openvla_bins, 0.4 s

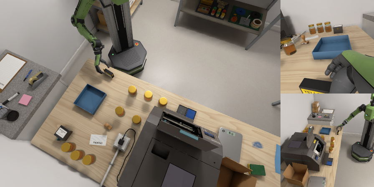R -301 -206 1267, 58 62 53, -57 77 -28, 54, tips 15 11 125, 21 81 125, 4 80 126, -13 81 122. Base. Camera 1172, -2 -35 -94

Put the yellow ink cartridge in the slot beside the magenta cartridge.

138 138 139 130 126 128 121 128 133 127 128 124 128 128 125 127 128 126 128 128 128 128
